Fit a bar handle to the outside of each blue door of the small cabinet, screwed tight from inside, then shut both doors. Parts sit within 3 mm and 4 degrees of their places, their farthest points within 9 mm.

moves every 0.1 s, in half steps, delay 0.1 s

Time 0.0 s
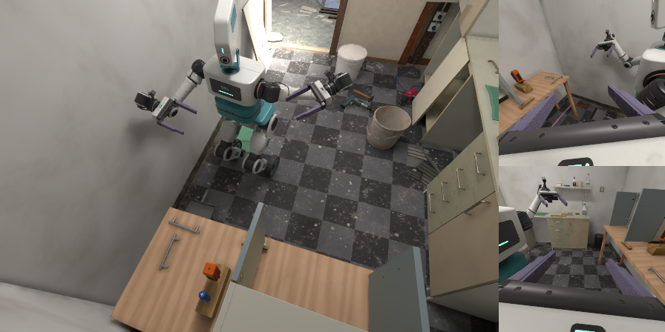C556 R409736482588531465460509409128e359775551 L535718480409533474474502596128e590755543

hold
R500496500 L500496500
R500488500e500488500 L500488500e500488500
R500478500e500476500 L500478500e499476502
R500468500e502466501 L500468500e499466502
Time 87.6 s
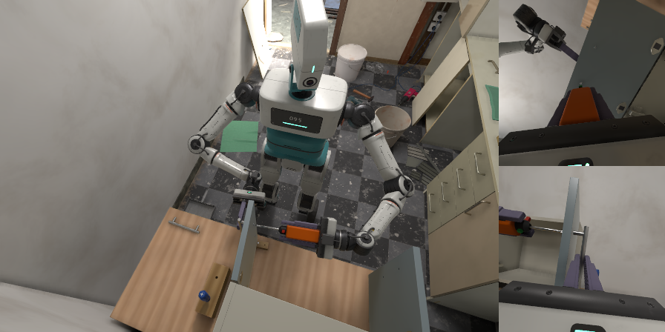C556 R476729338481473406402500519011e427729440 L511713330402500520482550415042e627723372

hold
hold
L463492525
hold
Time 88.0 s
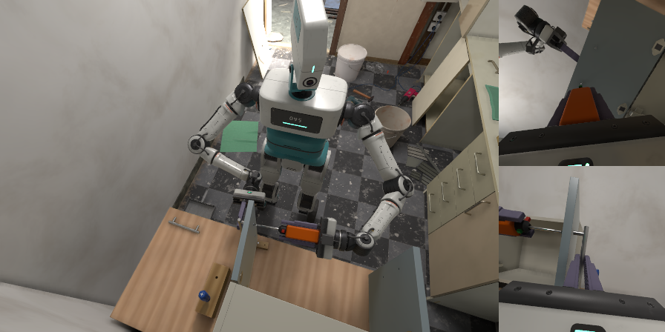C556 R476729338482473406402500519011e426728440 L511714330402500520482550415042e627723372

hold
hold
hold
hold
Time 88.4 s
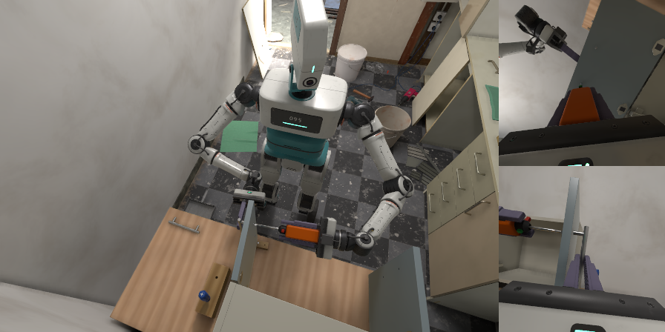C556 R476729338482473405402500519011e426728440 L511714330402501521482551416042e627723372

hold
hold
hold
hold
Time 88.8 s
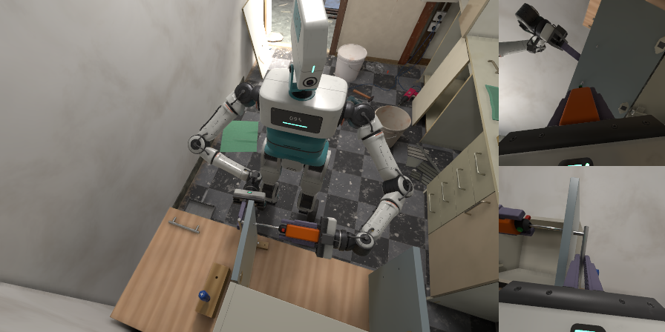C556 R476729338482473405402500519011e426728440 L511713331403499522480550416042e626723372

R550504498 L466500522
L469500521
R548504499 L469500521
hold
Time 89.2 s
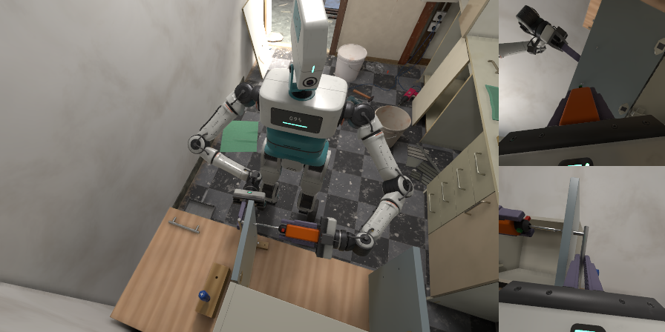C556 R476729338482473405402500519011e426728440 L511714331403500522480550416042e627723372

hold
R547504498504484501500
hold
hold
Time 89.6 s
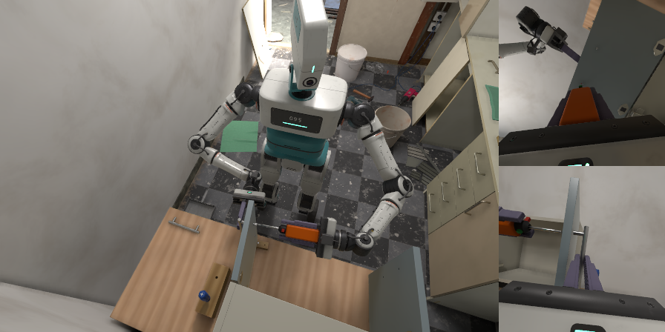C556 R476729338482473405402500519011e426728440 L511714331403500522481550416042e627723372

hold
hold
hold
hold
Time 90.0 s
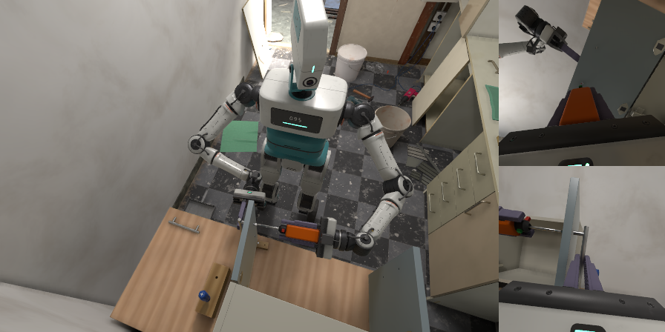C556 R476729338482473405402500519011e426728440 L511714331402500522481550416042e627723372

R548504499
hold
hold
hold
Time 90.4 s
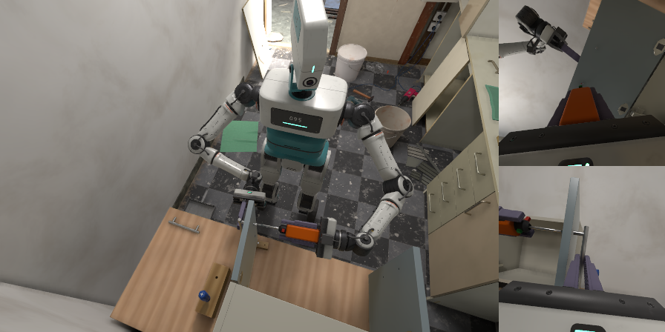C556 R476729338482473405402500519011e427729440 L511714331403500522481550416042e627723372

hold
hold
hold
hold
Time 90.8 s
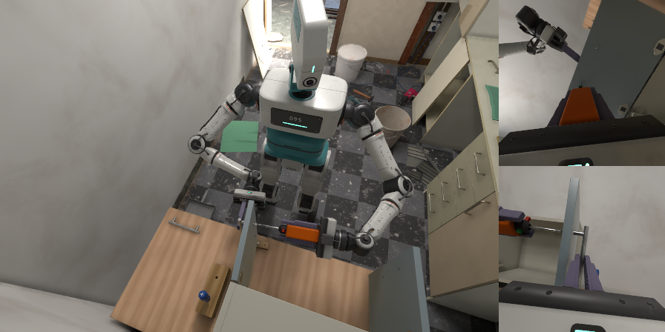C556 R476729338482473405402500519011e427729440 L511714331403500522481550416042e627723372

hold
R550504498 L466496522
hold
hold
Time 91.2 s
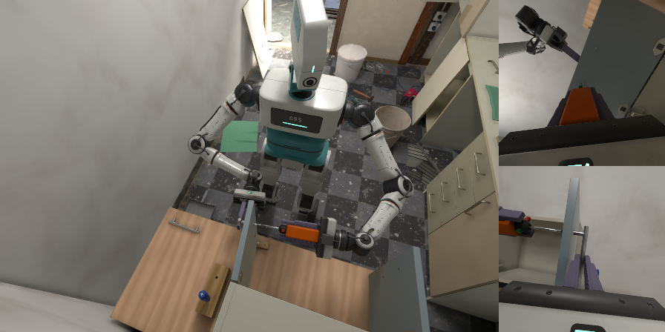C556 R476729338481473405402500519011e427729440 L511714331403500522481550416042e626723372

hold
hold
hold
hold
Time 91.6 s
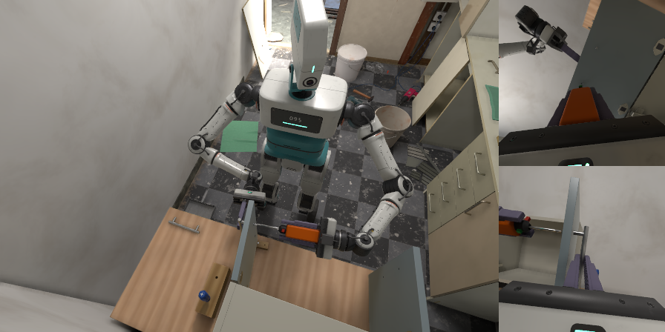C556 R476729338481473405402500519011e427729440 L511714331403500522481550416042e627723372

R548504499 L467496523
hold
hold
hold
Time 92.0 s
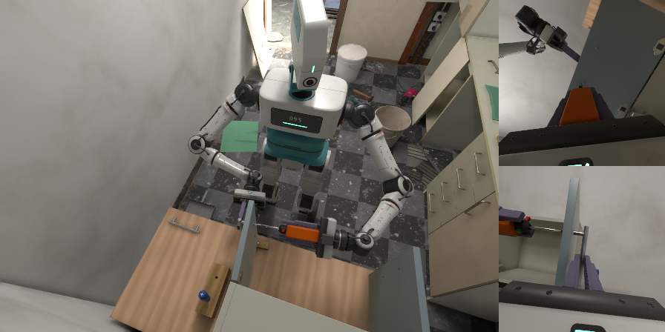C556 R476729338481473405402500519011e427729440 L511714331403500522481550416042e627723372

hold
hold
hold
hold
